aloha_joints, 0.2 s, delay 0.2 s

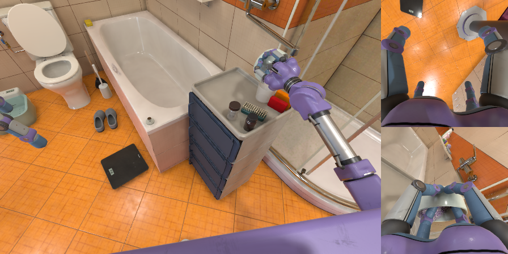R joints 5 41 103 41 -20 91, 751 -428 1102, 99 12 -5, 13 -98 17, 8, tips 0 -15 174, 12 -1 173, -2 12 173, -11 0 172. L joints 24 117 134 -89 109 -87, 329 363 1238, 0 0 -100, 0 -100 0, 195, tips 0 110 179, 110 0 179, 0 -110 179, -110 0 179. Camera 95 -11 1523, 62 -9 -78, -14 -99 0
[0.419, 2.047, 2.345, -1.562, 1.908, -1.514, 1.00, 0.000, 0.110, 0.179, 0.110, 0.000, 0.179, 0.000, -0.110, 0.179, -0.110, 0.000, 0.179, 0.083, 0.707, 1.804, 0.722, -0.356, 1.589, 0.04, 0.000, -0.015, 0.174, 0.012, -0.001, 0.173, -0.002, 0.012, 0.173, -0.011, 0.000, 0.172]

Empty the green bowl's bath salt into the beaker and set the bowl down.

[0.422, 2.040, 2.346, -1.569, 1.916, -1.515, 1.00, 0.000, 0.110, 0.179, 0.110, 0.000, 0.179, 0.000, -0.110, 0.179, -0.110, 0.000, 0.179, 0.076, 0.712, 1.806, 0.706, -0.332, 1.583, 0.00, -0.007, 0.004, 0.161, -0.014, 0.008, 0.154, 0.019, -0.019, 0.144, 0.019, -0.005, 0.147]
